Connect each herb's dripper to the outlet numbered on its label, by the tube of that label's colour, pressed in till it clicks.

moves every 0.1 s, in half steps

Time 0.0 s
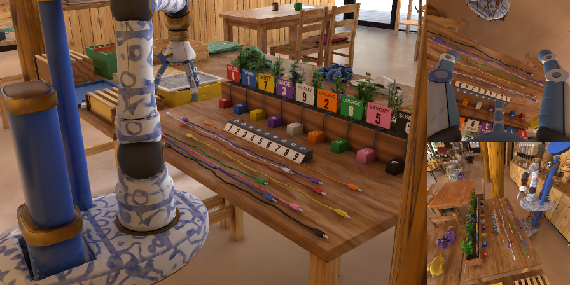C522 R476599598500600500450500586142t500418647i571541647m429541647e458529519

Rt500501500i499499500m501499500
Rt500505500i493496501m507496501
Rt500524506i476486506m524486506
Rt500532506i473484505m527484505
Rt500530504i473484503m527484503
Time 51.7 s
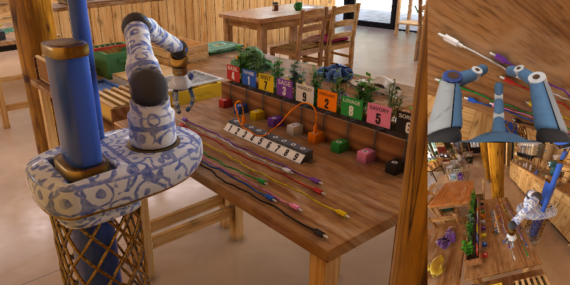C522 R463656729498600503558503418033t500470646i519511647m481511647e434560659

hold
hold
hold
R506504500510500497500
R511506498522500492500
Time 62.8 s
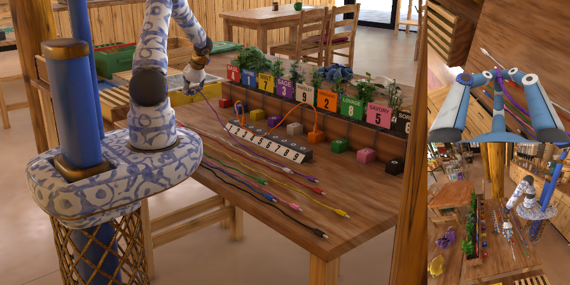C522 R471638726471584546544555429006t500488645i510506645m491505645e458532641

R555420466476518484500
R568434460474520482500
R582452454473520481500
R587470451472520482500
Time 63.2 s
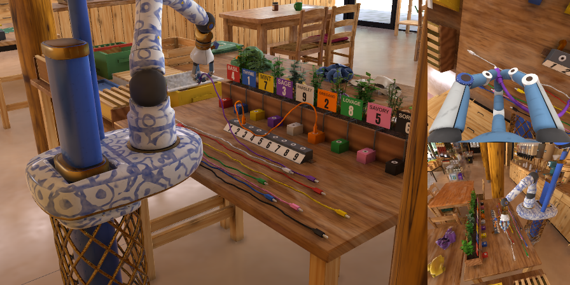C522 R486622717489594532538533414006t500488645i510506645m491505645e452528636

R592478450473520484500
R592480450473520484500
R593480449471520485500
R592480450470520486500i463480463m538482463
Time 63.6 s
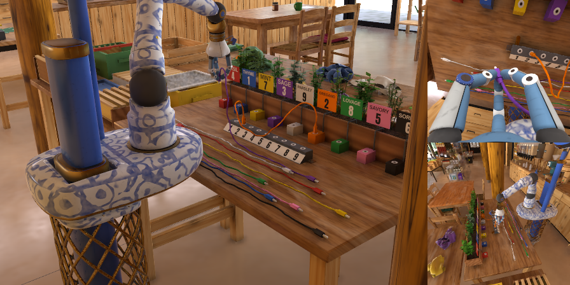C522 R506617706503599514527512405006t500488645i510506645m491505645e453530639

R595482450471520488500
R595486450471520488500
R593498449472520489500
R585518451474518491500
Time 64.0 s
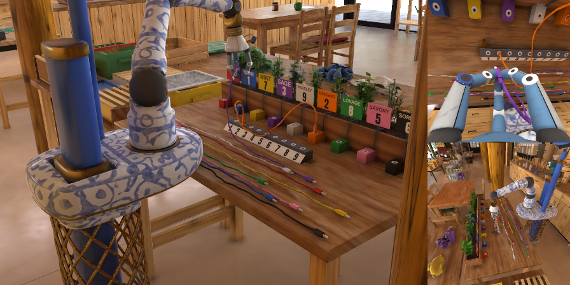C522 R525614694511599492513491401006t500489645i510506645m491505645e459537645

R567550458479514494500
R546580468485508497500e524552534
R523598475492504499500e512548532
R509602479495502504500
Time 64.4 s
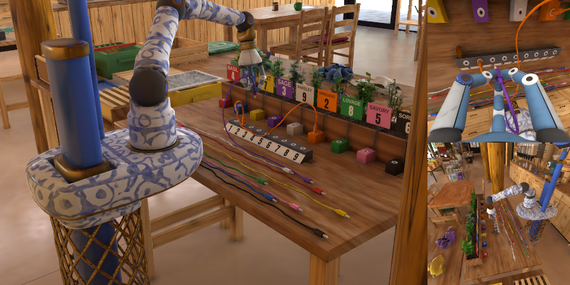C522 R536626687512597480505479402006t500489645i510506645m491505645e465547652

R494590481495502507500
R486578480494504508500
R480558483494504508500
R481540484495502510500
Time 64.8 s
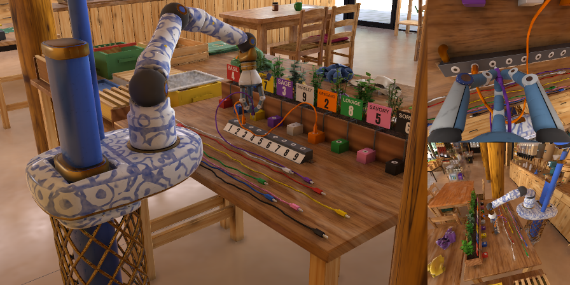C522 R534646683506597475504475403006t500489645i510506645m491505645e467554656

R489520491t500530478i464478463m536479463
hold
hold
R500498500
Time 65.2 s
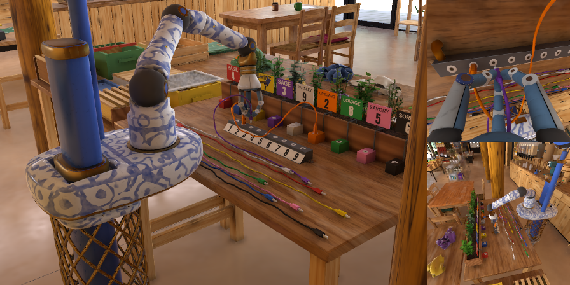C522 R532649682503596474505474404006t500488645i510506645m491505645e468555656

hold
hold
R501504502
R503510503502500499500
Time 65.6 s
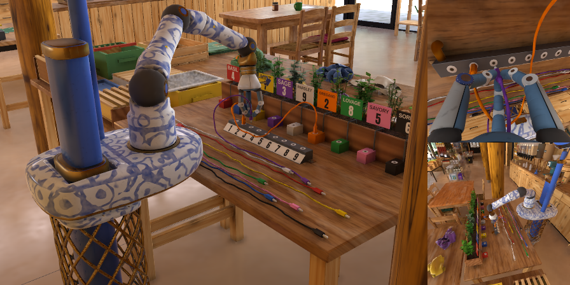C522 R532649682503597474505474404006t500488645i510506645m491505645e468555657

R503514503
R501514502
R500512500
R497510497
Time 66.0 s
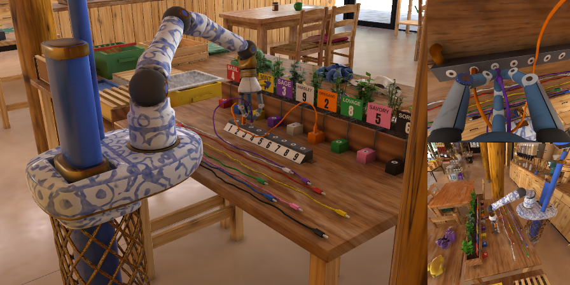C522 R533652682504597475505474403006t500488645i510506645m491505645e469557657

R497508497
R497506500
R499508498
R499510498
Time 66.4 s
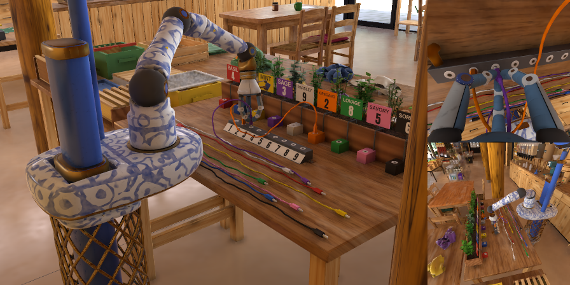C522 R532654682504597475505474403006t500489645i510506645m491505645e468557657

R500512500
R500512500
R500510500
hold
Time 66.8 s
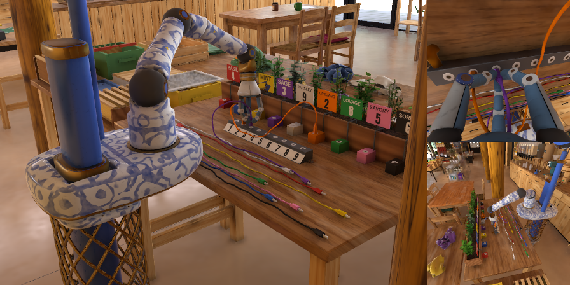C522 R532655682504597475505474403006t500489645i510506645m491505644e469558658

hold
R500504500
hold
R500510500
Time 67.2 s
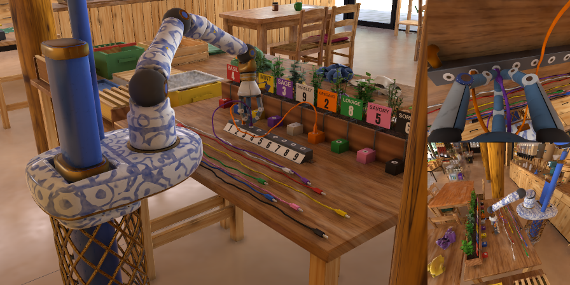C522 R532655682504597475505474403006t500489645i510506645m491505644e469558658

R500514500
R498518501
R498522501
R498526501
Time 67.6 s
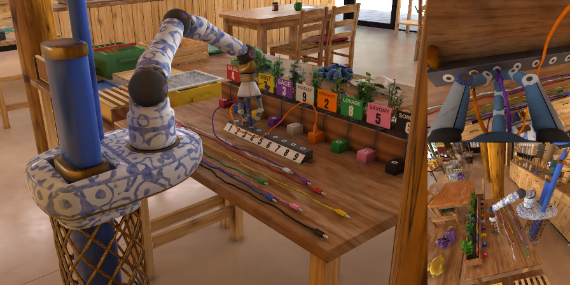C522 R532656682504597475505475403006t500489644i510506644m491505644e469559658

R500528500
R501530502
R498528501
R498528501
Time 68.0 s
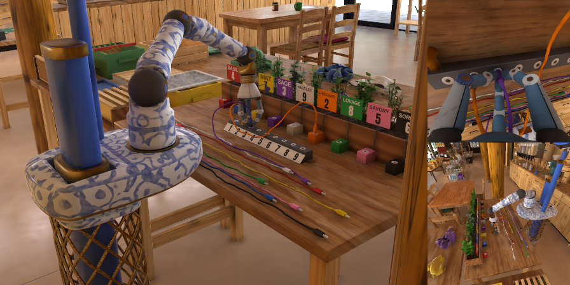C522 R532658682504597475505475403006t500491643i510508645m491507644e469560659

hold
R500526500t500527481m536478465
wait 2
R499516498
R500508497
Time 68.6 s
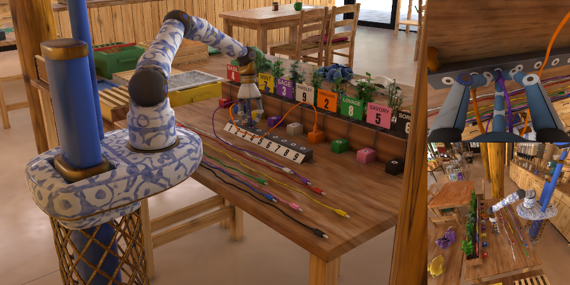C522 R532658682504597475505475403006t500491643i510508645m491507644e469560658

R500500497
R500494497
R500494497
R500494497
hold
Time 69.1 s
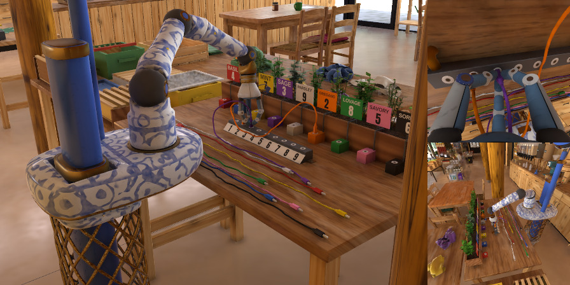C522 R532657682504597475505475403006t500490644i510507645m491506645e469559658

hold
Rt500524483i467480469m532481469
Rt500504495i487492489m512493489
Rt500480502i514507501m485509501
Rt500471503i525514502m474515502
Rt500469503i528517502m471518503
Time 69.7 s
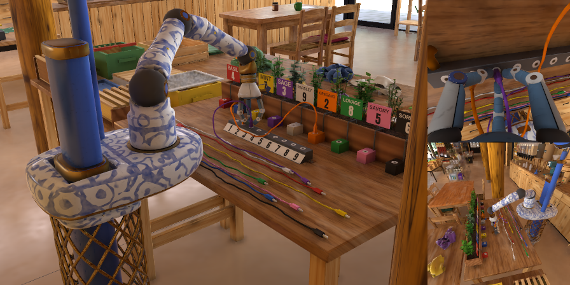C522 R532657682504597475505475403030t500474645i519510645m481511645e469558658

Rt500484501i518511501m482511501
Rt500496500i507504500m493504500
Rm499500500
Ri499499500m501499500
hold
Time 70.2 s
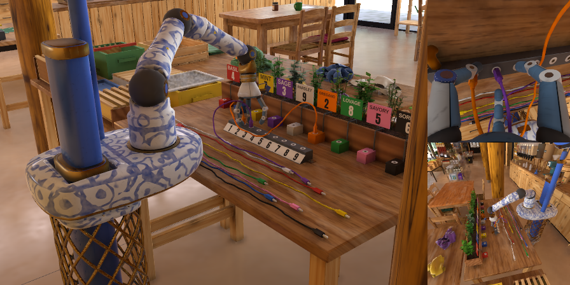C522 R532656682504597475505475403066t500460646i536521646m464520646e469558658

R500488503502500499500
R498466507504500499500
R497440521511500501500
R497422539518500503500
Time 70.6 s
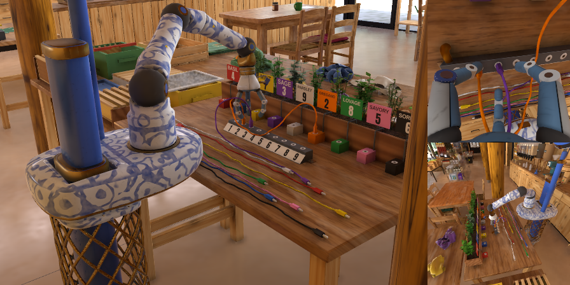C522 R532648685504598481505480402065t500459647i535520646m465520646e468554656

R496406554525500502500
R496392556528500502500
R500384534524488503500
R512386495514468504500
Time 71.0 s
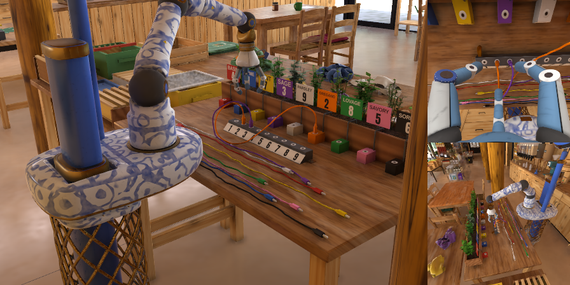C522 R532625695503600498511498401065t500459647i535520646m465520646e468542648

R520406459507450502500
R526438433504438502500e508448448
R527470421501432502500e511456451
R527494418498432501500
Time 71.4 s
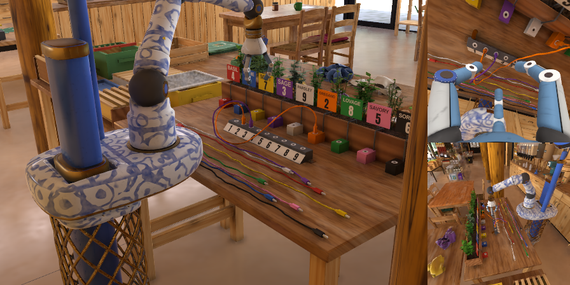C522 R536614683502600502548501412065t500459647i535520646m465520646e470531637

R527508418498432501500
R527518418498432501500
R529524420500430500500
R527526421500430500500
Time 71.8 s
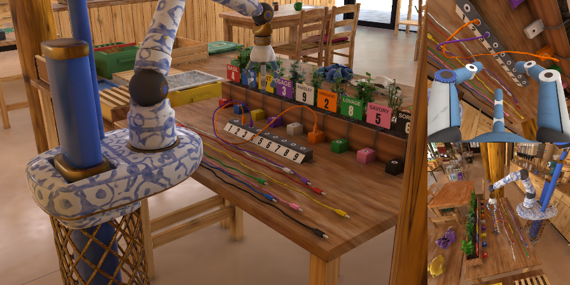C522 R542618663500600503588501452065t500459647i535520646m465520646e475525628

R526526420498432501500
R526526420498432501500
R529526420500430500500
R529526420500430500500
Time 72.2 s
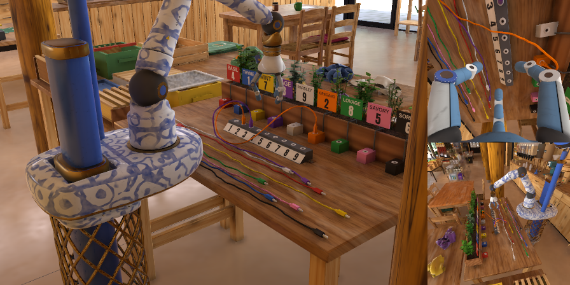C522 R548623647498600502600502500065t500459647i535520646m465520646e481523620

R527524418497430500500
R527524418497432500500
R527526421500432500500
R527526421500432500500
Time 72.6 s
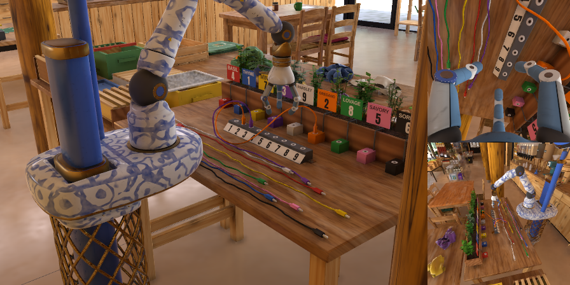C522 R554629629498600501587502549065t500459647i535520646m465520646e488522613

R529526420497430500500
R526524420497430500500
R526526420499430498500
R526526420499432498500
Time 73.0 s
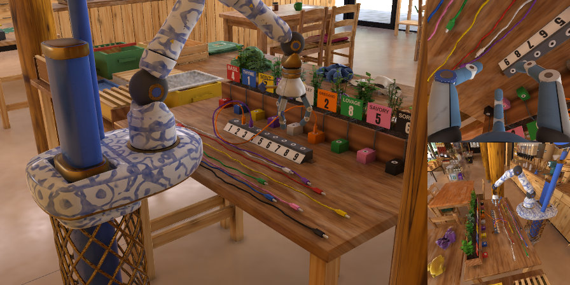C522 R559635612498600498553502585065t500459647i535520646m465520646e494523606

R529526420499432498500e531510468
R527526421500432500500
R526534423497430500500
R526542425499430498500
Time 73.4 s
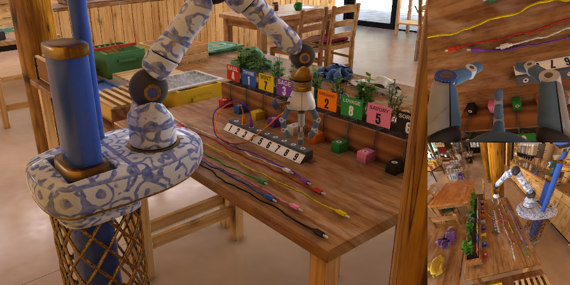C522 R565641596499600497505503600065t500459647i535520646m465520646e502526598

R524552432499434498500
R519560439499442498500
R515558453499452498500
R513550465500464497500
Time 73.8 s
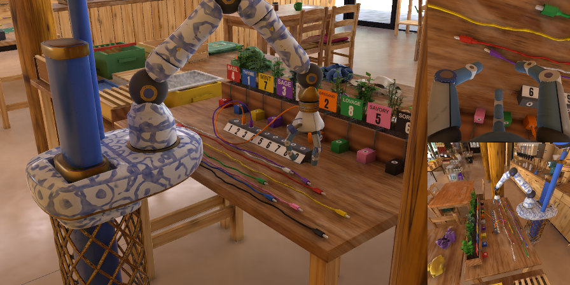C522 R569653584501600497466503594065t500459647i535520646m465520646e510532590

R507532478500478497500
R502514490499490498500
hold
R500500500500500500500
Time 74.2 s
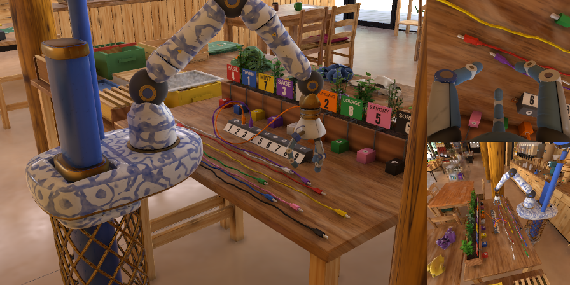C522 R569656582502600497459504591065t500459647i535520646m465520646e513534587

hold
hold
Rt500511500i488493501m512493501
hold
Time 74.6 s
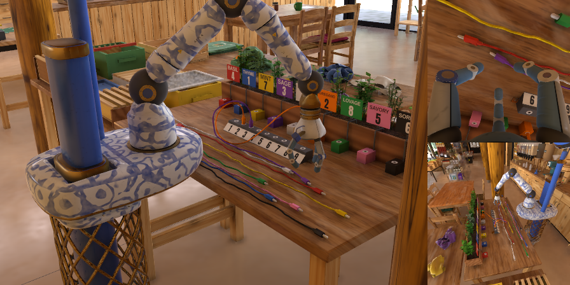C522 R569656582502600497459503591055t500464647i531518647m469518647e513534587

Ri487493501m513493501
Rt500503500i488494499m512494499
hold
Ri495497499m505497499
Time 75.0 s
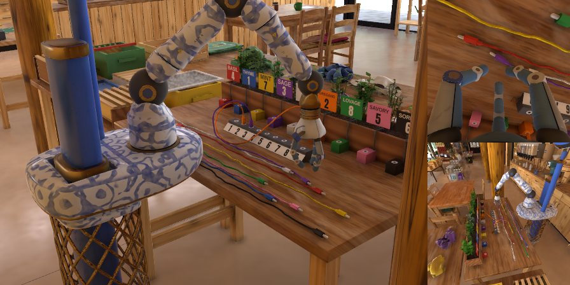C522 R569656582502600497459503591032t500470647i518511647m482511647e513534587

hold
hold
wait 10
R493514498500502500500
R486528493
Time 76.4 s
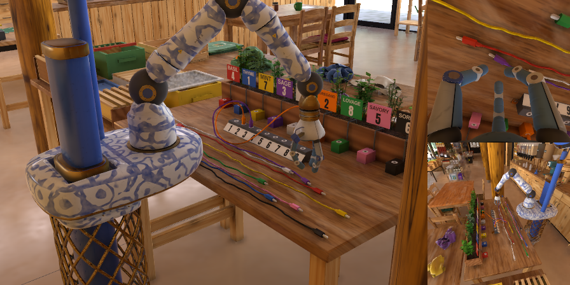C522 R568658582501600497460503592030t500470647i517510647m483510647e513535587

R484536490500504500500
R485534492
R490528495
R496522498
